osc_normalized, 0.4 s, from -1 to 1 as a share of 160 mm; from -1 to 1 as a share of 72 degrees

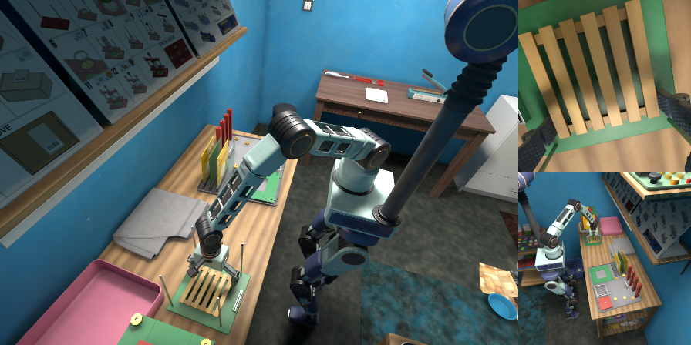R 421 386 11, -1 1 -100, 100 -4 -1, 138. Base. Camera 209 768 928, 16 -71 -68, -96 -28 7

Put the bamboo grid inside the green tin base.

[-0.015, -0.002, -0.019, 0.005, 0.031, -0.002, -1.00, 0.000, 0.000, 0.000]
